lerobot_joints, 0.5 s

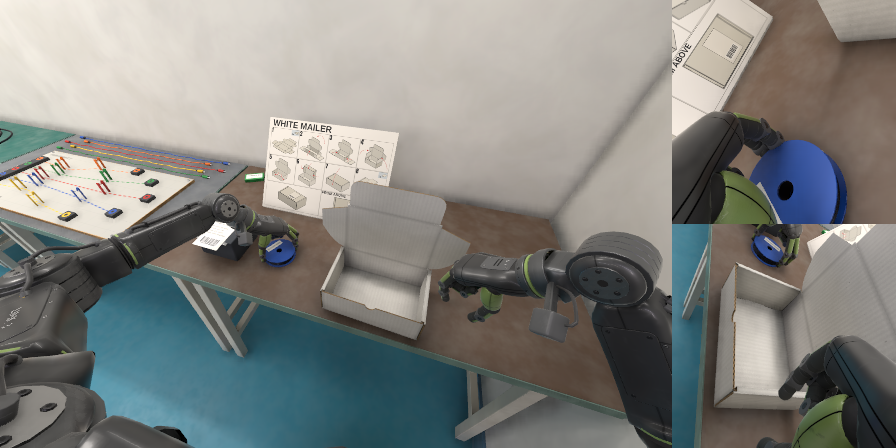R joints 38 30 -24 123 63 -98 -4, 407 -108 1003, 0 1 -100, 50 86 1, 22, tips 15 21 124, 15 72 125, 6 43 74, -10 40 66, -22 39 59. L joints 49 60 -57 82 90 -49 -31, 531 337 864, 0 -1 -100, -76 65 -1, 76, tips 15 2 125, 24 -90 125, 6 -90 125, -10 -40 59, -21 -39 54. Torso joints 449. Base. Head 18 42. Camera 102 27 1425, 71 23 -67, 31 -95 0
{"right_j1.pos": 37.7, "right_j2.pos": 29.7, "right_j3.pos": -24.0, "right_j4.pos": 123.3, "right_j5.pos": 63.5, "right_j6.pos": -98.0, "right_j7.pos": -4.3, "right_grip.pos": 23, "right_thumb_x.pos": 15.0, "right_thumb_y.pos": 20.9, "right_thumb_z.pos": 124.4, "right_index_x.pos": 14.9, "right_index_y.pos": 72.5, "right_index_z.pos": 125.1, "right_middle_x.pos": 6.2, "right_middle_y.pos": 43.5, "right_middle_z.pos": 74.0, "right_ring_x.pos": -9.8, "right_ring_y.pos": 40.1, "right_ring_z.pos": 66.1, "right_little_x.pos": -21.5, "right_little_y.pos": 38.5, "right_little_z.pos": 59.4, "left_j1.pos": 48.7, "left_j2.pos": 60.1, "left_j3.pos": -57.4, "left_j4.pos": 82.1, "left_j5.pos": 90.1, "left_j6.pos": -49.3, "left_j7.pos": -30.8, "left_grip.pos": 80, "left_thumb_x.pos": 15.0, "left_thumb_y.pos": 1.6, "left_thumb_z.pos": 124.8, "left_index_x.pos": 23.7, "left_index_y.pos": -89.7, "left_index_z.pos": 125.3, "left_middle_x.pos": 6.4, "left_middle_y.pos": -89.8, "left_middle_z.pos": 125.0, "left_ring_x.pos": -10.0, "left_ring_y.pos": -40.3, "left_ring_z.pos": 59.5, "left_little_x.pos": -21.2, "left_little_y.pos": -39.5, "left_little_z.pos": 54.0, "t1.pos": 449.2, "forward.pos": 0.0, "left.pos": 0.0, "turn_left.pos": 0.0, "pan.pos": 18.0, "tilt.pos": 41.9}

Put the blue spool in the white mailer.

{"right_j1.pos": 37.6, "right_j2.pos": 29.8, "right_j3.pos": -23.9, "right_j4.pos": 123.5, "right_j5.pos": 63.5, "right_j6.pos": -98.1, "right_j7.pos": -4.3, "right_grip.pos": 23, "right_thumb_x.pos": 15.2, "right_thumb_y.pos": 20.6, "right_thumb_z.pos": 124.4, "right_index_x.pos": 15.5, "right_index_y.pos": 72.7, "right_index_z.pos": 125.3, "right_middle_x.pos": 5.6, "right_middle_y.pos": 43.5, "right_middle_z.pos": 74.0, "right_ring_x.pos": -9.9, "right_ring_y.pos": 39.6, "right_ring_z.pos": 65.9, "right_little_x.pos": -21.3, "right_little_y.pos": 38.5, "right_little_z.pos": 59.4, "left_j1.pos": 53.9, "left_j2.pos": 63.0, "left_j3.pos": -55.3, "left_j4.pos": 87.9, "left_j5.pos": 89.5, "left_j6.pos": -56.5, "left_j7.pos": -24.8, "left_grip.pos": 64, "left_thumb_x.pos": 15.8, "left_thumb_y.pos": -19.0, "left_thumb_z.pos": 125.9, "left_index_x.pos": 22.8, "left_index_y.pos": -78.5, "left_index_z.pos": 125.4, "left_middle_x.pos": 6.3, "left_middle_y.pos": -78.7, "left_middle_z.pos": 124.3, "left_ring_x.pos": -9.5, "left_ring_y.pos": -41.3, "left_ring_z.pos": 57.3, "left_little_x.pos": -21.4, "left_little_y.pos": -41.0, "left_little_z.pos": 51.3, "t1.pos": 449.2, "forward.pos": 0.0, "left.pos": 0.0, "turn_left.pos": 0.0, "pan.pos": 18.0, "tilt.pos": 41.9}
